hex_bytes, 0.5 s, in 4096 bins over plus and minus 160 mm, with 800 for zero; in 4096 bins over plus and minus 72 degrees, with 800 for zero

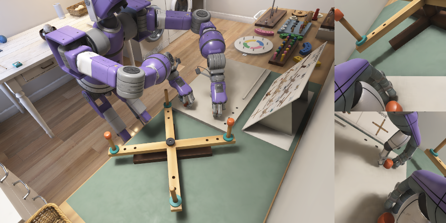R 19 694 771, 0 100 0, 67 0 -74, 39, tips 15 20 124, 24 73 126, 6 74 125, -10 40 66. L 152 696 696, 0 100 0, -4 0 100, 38, tips 15 -20 125, 23 -74 125, 7 -73 126, -10 -40 66. Base. Camera 736, -7 70 71, 99 10 0

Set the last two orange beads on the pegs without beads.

80280880C800800800C737FF88980080076C80080077E8008008008008037FA811800800800CBE7FF76F800800889800800891800800800800800800800
